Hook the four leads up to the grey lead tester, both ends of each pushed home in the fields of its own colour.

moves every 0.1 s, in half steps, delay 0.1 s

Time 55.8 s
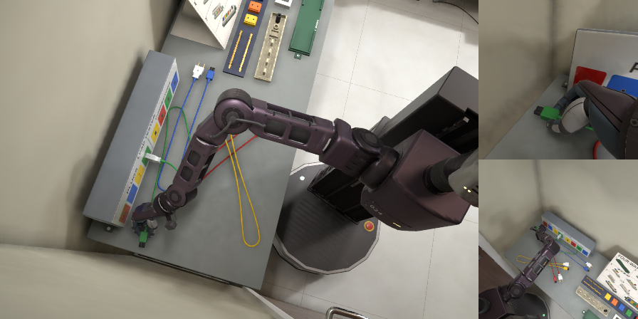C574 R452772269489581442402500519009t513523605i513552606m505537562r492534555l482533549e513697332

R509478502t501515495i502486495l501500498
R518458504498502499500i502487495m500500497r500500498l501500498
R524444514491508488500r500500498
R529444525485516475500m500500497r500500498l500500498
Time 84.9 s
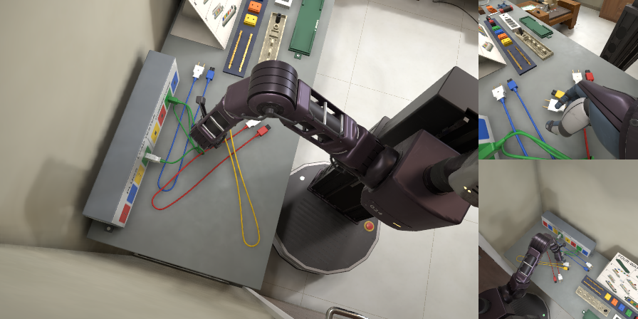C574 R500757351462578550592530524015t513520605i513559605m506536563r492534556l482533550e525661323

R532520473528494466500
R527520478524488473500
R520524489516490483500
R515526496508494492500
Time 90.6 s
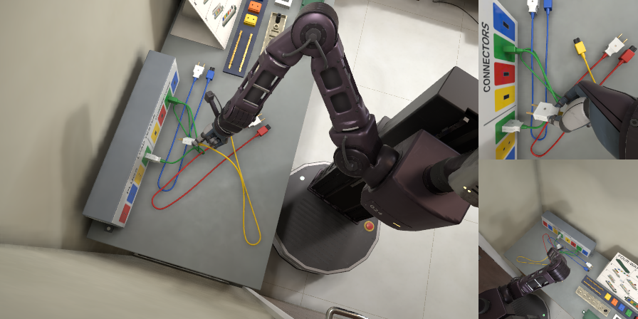C574 R487750328421543456530590533003t512530604i513554605m506537553r492535547l482535543e553665367

R472510448462500535500
R467514445462504537500
R458520437467504533500
R451530430479502522500e461636502
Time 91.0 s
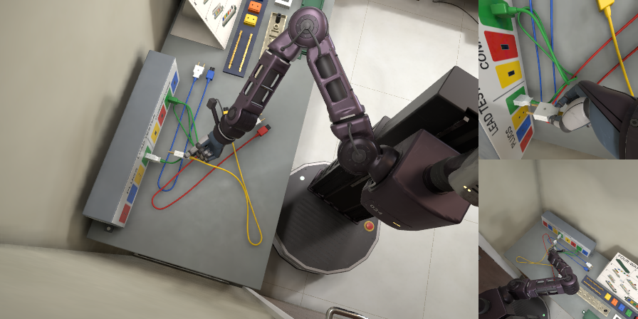C574 R481752318415510449508599506003t512530604i513554605m506537553r492535547l482535543e555695381

R445538434490500511500
R447540448e444562467
R458540468e453534469
R468534482
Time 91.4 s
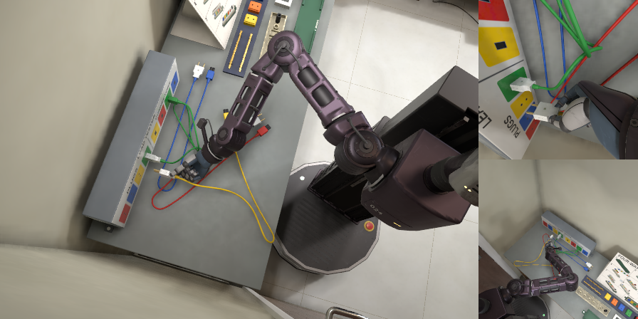C574 R470759307414500449500600500003t512530604i513554605m506537553r492535547l482535543e544710375

R479524491
R489510497
R498502499
hold
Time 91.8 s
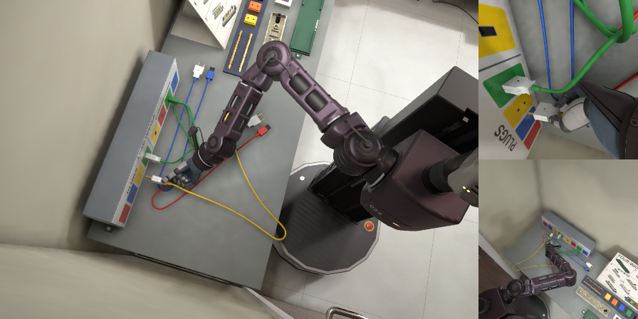C574 R466763305414500449500600500003t512530604i513554605m506537553r492535547l482535543e541711373

hold
R492496500502506493500
R482492501503510487500
R482492501501508489500
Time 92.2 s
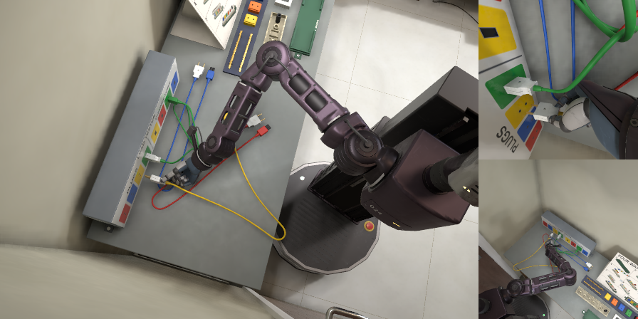C574 R465763306412505452505600501003t512530604i513554605m506537553r492535547l482535543e539709372

R484496502
R488498503
R490500501
R490500501
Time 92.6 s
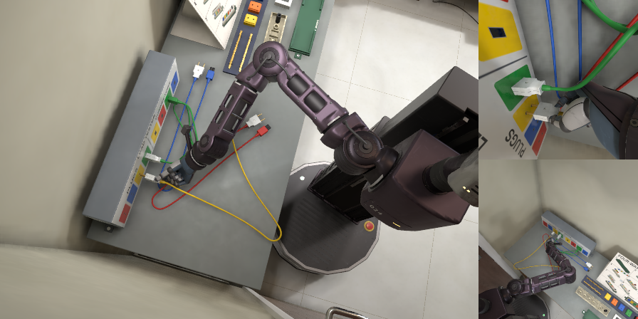C574 R462762306412506453507600500003t512530604i513554605m506537553r492535547l482535543e538708371

R492500502
R494498502
hold
hold
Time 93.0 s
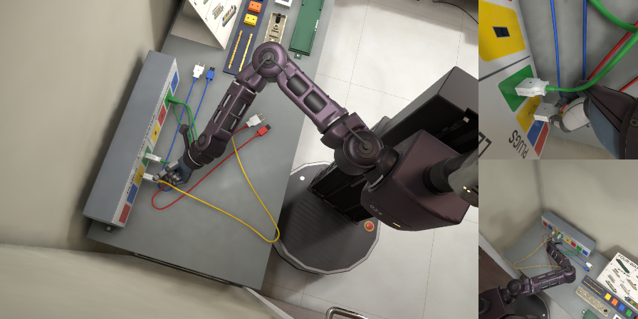C574 R460762307412506453507600500003t512530604i513554605m506537553r492535547l482535543e537708370

hold
R490498503t505532483i506466482r500501500
R483498505t505530484i506468483
R477498506t505529486i506469485
R475498507t505528486
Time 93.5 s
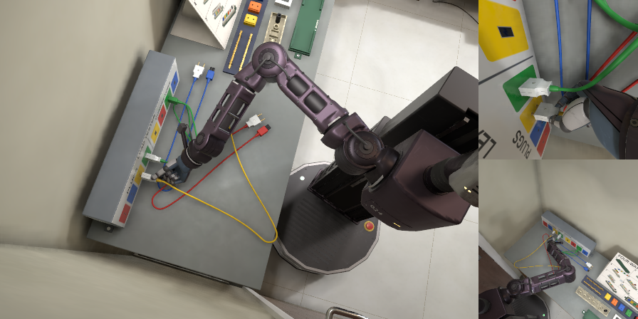C574 R458762307412506453507600500003t511530604i513554605m506537553r492536547l482535543e537708370

R475496507t505527487i506470486
R473498507i506471486
R471498508t505526488i506471487
R471500508
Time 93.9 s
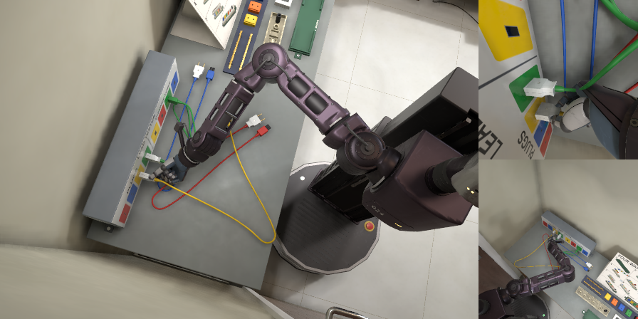C574 R457762308412507453508600500003t510531603i512556606m506537553r492536547l482535543e536707369

Rt505525488
Rt506524489
R476500504
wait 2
R484506502t505521491i505473489m500500501l500500501
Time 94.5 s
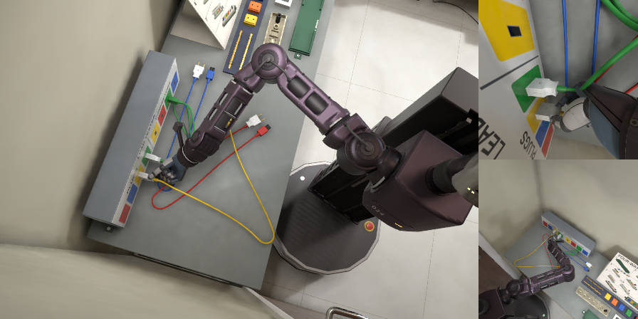C574 R457762308412507453508600500002t510532603i512556606m506537553r492536547l482535543e535707369

R494510500t504508497i503485495m500499504r500498502l501499503
R498510501t503492500i501500499m499499508r500499504l501498506
R503508503t502488501i500506500m499500506r500499505l500499504
R513502517t502488500i499509500m500500503r500499504l500499503
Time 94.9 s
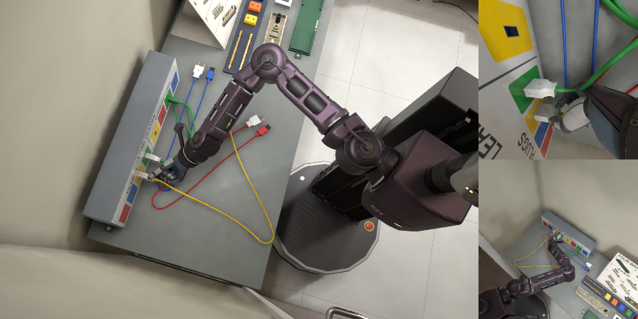C574 R457763308412506454507600500007t511525604i513554605m505536558r492535550l482533546e536708370

R526496526t502490500i499507500m500500502r500500502l500500502
R552488524502498501500t501496500i500502500m500500502r500500502
R572476514506500498500t500501500r500500502
R568454507515500496500m500500502l500500501
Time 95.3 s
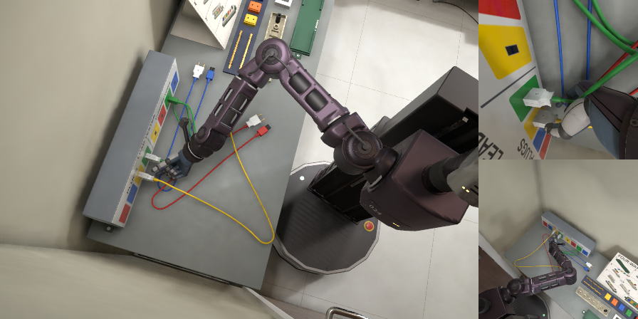C574 R464762313412507453507600501021t513515604i513562605m505536561r492534553l482533549e544706375

R553438505527500491500
R545444513530504482500r500500501
R545460523528512474500
R551472536530518465500
